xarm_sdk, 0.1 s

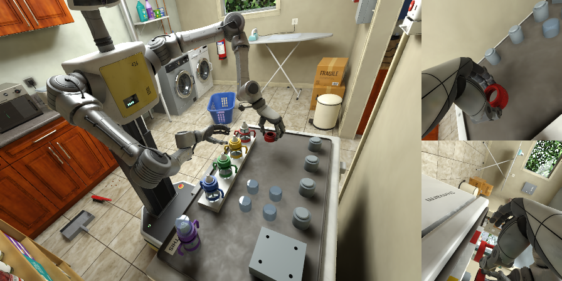R 433 201 51, 90 32 -30, -33 94 0, 78, tips 11 4 134, 25 98 135, 6 98 135, -11 98 131. L 654 237 91, 1 -1 -100, -99 16 -1, 46, tips 14 -21 134, 26 -84 135, 6 -83 135, -12 -78 131. Base. Camera 853 -501 658, -48 64 -60, 86 49 -16
right.set_servo_cartesian([433.3, 200.9, 51.4, -179.7, 72.7, -160.2])
right.set_gripper_position(639)
right.move_thumb(10.9, 3.7, 133.5)
right.move_index(24.6, 97.7, 135.0)
right.move_middle(6.5, 98.0, 135.3)
right.move_ring(-11.4, 98.3, 130.9)
left.set_servo_cartesian([654.1, 237.2, 91.3, -179.3, -0.2, -99.1])
left.set_gripper_position(377)
left.move_thumb(13.8, -21.1, 133.6)
left.move_index(25.8, -83.6, 135.2)
left.move_middle(6.4, -83.1, 135.0)
left.move_ring(-11.7, -77.8, 131.3)
base.move(0.0, 0.0, 0.0)

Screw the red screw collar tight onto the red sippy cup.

right.set_servo_cartesian([433.0, 201.0, 51.3, -179.8, 72.6, -160.3])
right.move_thumb(10.7, 3.5, 133.5)
right.move_index(24.6, 98.5, 135.2)
right.move_middle(6.5, 98.2, 135.5)
left.set_servo_cartesian([631.2, 236.5, 143.2, -179.8, -0.1, -88.6])
left.set_gripper_position(255)
left.move_thumb(14.8, -42.3, 128.7)
left.move_index(24.1, -68.5, 132.5)
left.move_middle(6.3, -75.2, 133.1)
left.move_ring(-11.7, -77.7, 131.3)
